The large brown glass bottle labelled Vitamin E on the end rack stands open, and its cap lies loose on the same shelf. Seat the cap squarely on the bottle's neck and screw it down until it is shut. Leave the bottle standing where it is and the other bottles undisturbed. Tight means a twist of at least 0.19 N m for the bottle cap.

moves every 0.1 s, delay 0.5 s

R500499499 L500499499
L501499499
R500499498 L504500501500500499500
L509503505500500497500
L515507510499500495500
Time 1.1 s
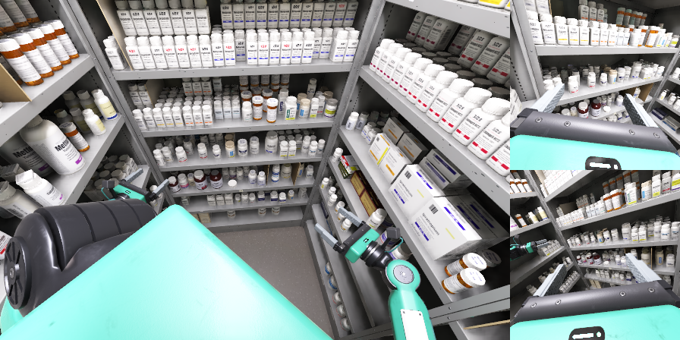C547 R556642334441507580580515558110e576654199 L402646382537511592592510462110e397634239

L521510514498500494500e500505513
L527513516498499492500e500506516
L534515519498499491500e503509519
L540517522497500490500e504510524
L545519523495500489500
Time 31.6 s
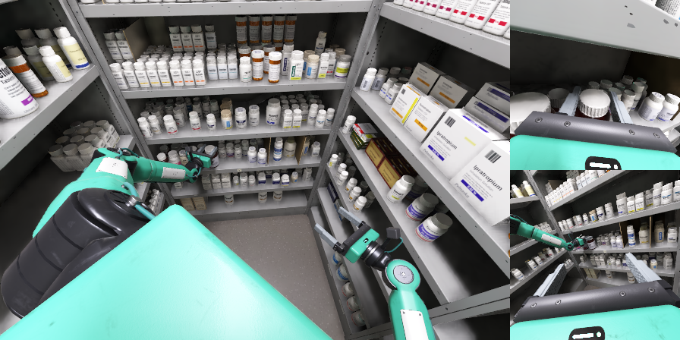C547 R556643334441508580580515558110e576654198 L441674456533508594594499467064e400601346

L498479496500484500500
L499484494500481500500
L499494495500480500500
L499500497500480500500
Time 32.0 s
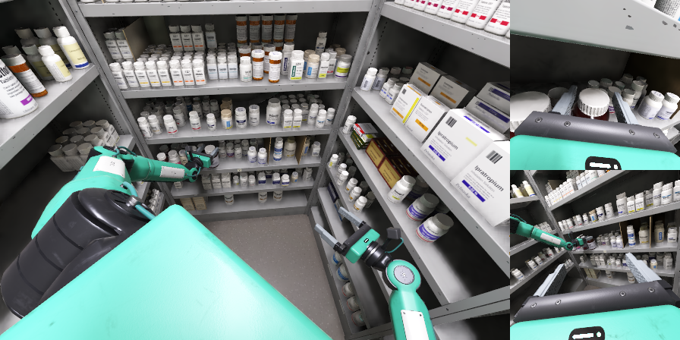C547 R556642333441507580580515558110e576654198 L441673456532509594595500468066e399599346

L499500499500480501479
L500499499500480501500
L500498499500480500500e522515506
L500498499501480500500
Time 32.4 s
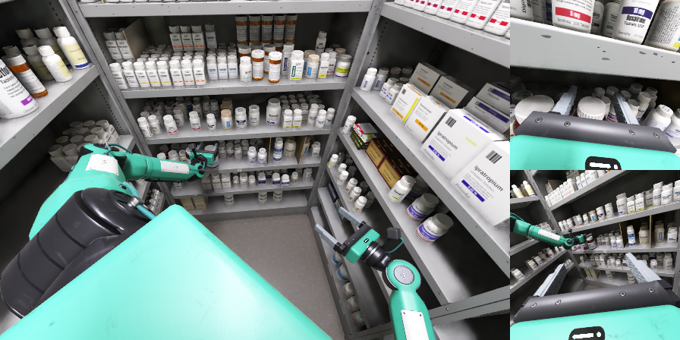C547 R556642333441507580580515558110e576654198 L440667454506509599600499494066e397598345

L500499499501481500500
L500500499500489500500
L500501499500496500500
L499507499
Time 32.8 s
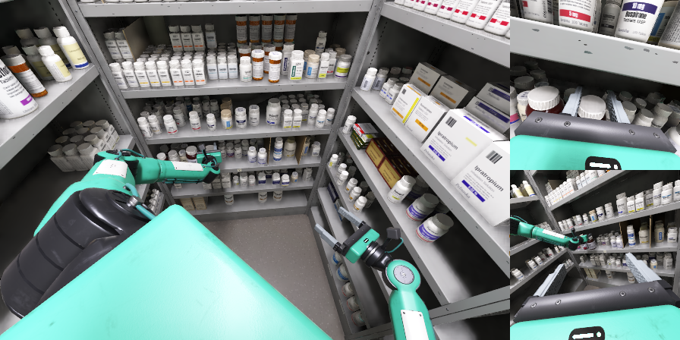C547 R556642333441507580580515558110e576654198 L439668454476509597597500524045e404604346

L500512499
L500514499
L501517498
L501518497
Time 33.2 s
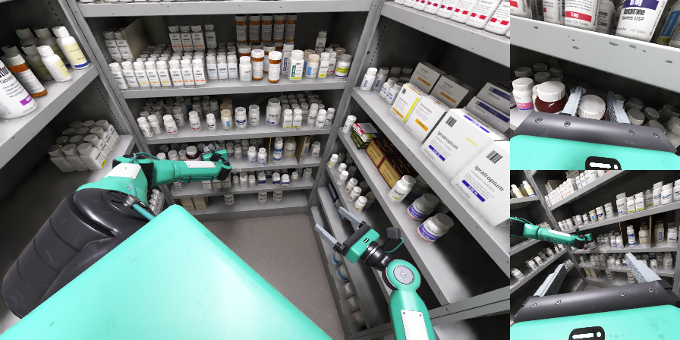C547 R556642333441507580580515558110e576654198 L439668454459509591591500541045e411609347

hold
L502519497
hold
L501519498495502498500
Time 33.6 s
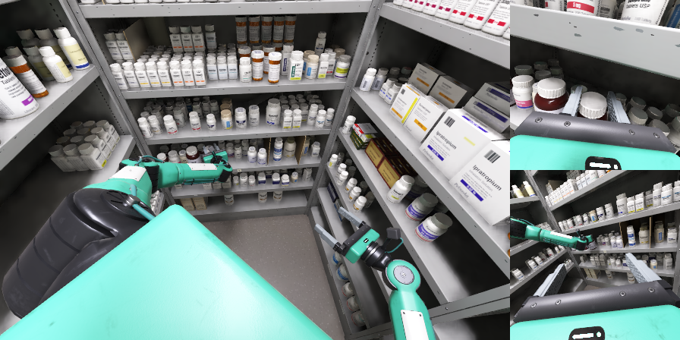C546 R555642334441507580580515558110e576654200 L439671456458506591591499542045e415612349

L501519497495508498500
L501519497494514498500
L501519497494517498500
L501519497494518499500
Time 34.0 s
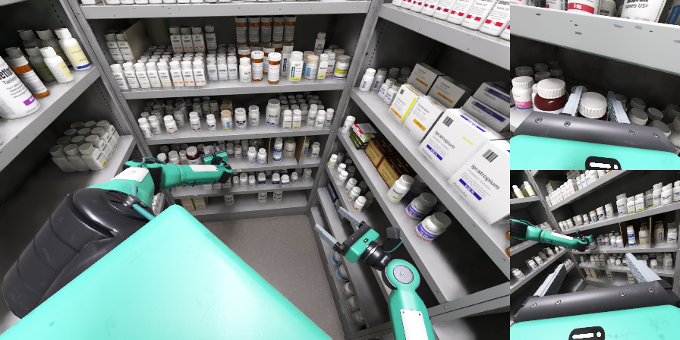C546 R556642335441507580580515558110e576654200 L439671456458504591591499542045e415613349

L501519497493518499500
L501519497493517499500
L501519496494514500500
L500519496494512500500
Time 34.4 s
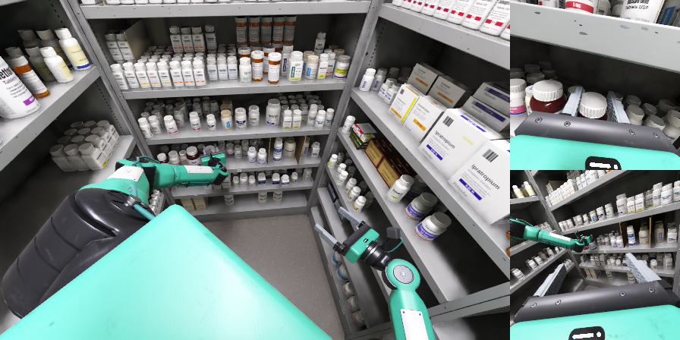C546 R556642335441507580580515558110e576654200 L439671456474503596597499526045e409610348

L500519496493512500500
L500519496493512501500
L501519496493512501500
L501519496494512501500
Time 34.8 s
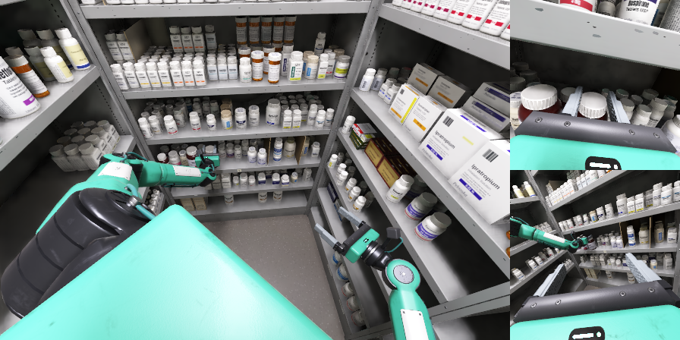C546 R556642334441507580580515558110e576654200 L439671456497503600600500503045e403605347

L501519495494512501500
L501519495493512501500
L502519495493508502500
hold
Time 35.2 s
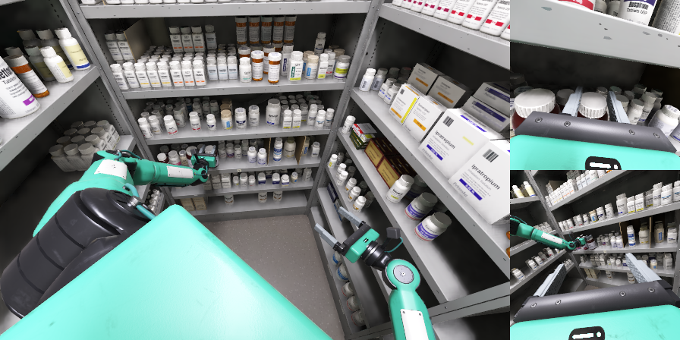C546 R556642334441507580580515558110e576654200 L439671456514503599599500486045e400602347

hold
L501506497494502501500
L501495498494501501505
L501492498496499501500
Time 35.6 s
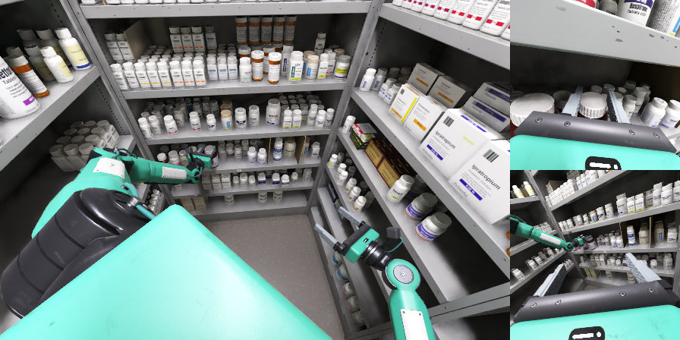C546 R556642334441507580580515558110e576654200 L439671456527503596596500473045e399601347

L502491496498496501516
L505494493499490501500
L507496492500486500511e505502502
L509497488500484500500
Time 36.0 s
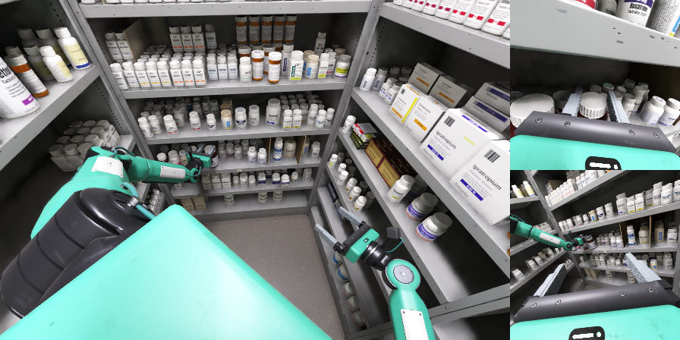C547 R556642334441508580580515558110e576654199 L440670454527507596596499473046e397598345

L511496483500483500503
L514498474500483500500
L516498468500483500500
L518498464500483500500
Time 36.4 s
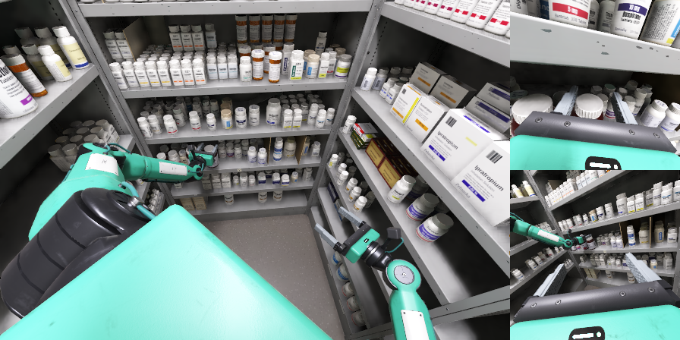C547 R556642333441507580580515558110e576654198 L442668452514508599599500486073e396596345

L518498465500485500500
L514498472500489500500
L509498482501493500500
L505499491
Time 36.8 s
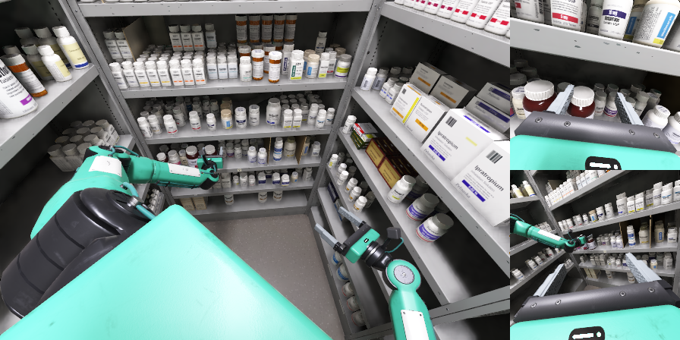C547 R556642333441507580580515558110e576654198 L447667442488509599599500512076e399600345

L501499497501499500500
hold
hold
hold
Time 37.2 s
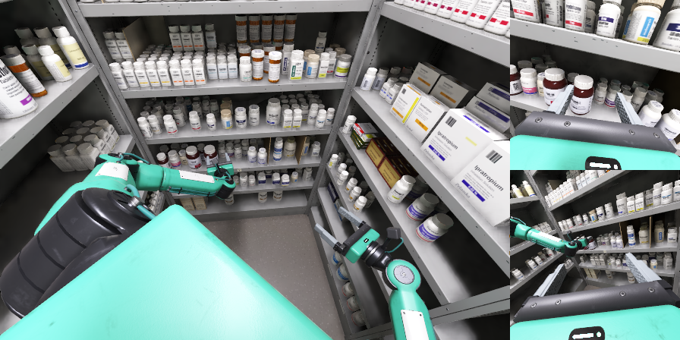C547 R556642333441507580580515558110e576654198 L454667430471510595596500529076e403606344

hold
hold
hold
hold
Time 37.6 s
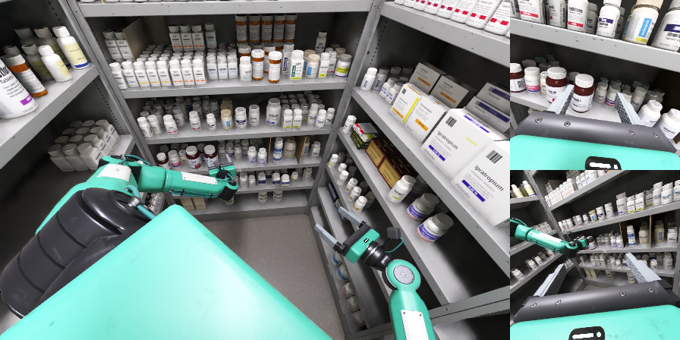C547 R556642333441507580580515558110e576654198 L454667429470509595595499530076e403607344

hold
hold
hold
hold
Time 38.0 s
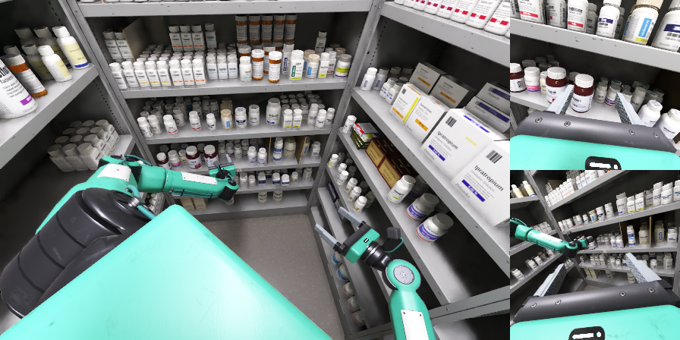C547 R556642333441507580580515558110e576654198 L454667429470509595595499530076e403607344

hold
hold
hold
hold
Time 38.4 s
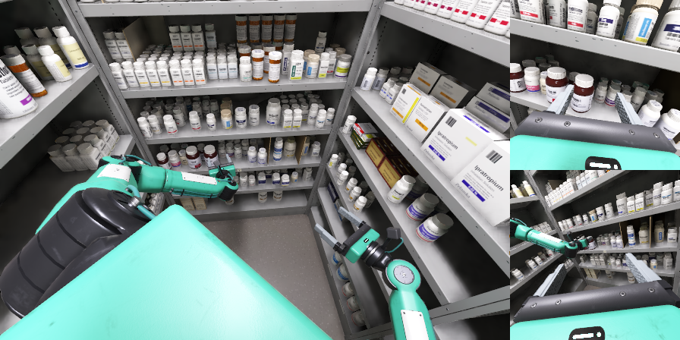C547 R556642333441507580580515558110e576654198 L454667429470509595595499530076e403607344

done
